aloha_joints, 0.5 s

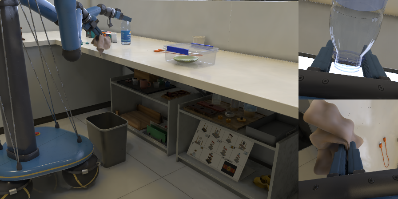R joints -34 4 136 -35 -109 124, 463 -100 867, 63 -23 -75, 70 -26 67, 8. L joints -14 50 56 19 -37 -19, 865 -30 936, 84 -42 -34, 44 90 0, 55. Torso joints 508. Base. Camera -976 -1330 1091, 81 49 -33, 52 -86 0
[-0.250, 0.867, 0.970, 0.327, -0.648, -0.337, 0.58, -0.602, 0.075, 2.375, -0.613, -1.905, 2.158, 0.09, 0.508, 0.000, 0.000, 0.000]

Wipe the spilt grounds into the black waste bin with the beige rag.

[-0.250, 0.867, 0.972, 0.326, -0.650, -0.336, 0.55, -0.334, 0.281, 2.225, -0.455, -1.878, 1.979, 0.04, 0.508, 0.000, 0.000, 0.000]
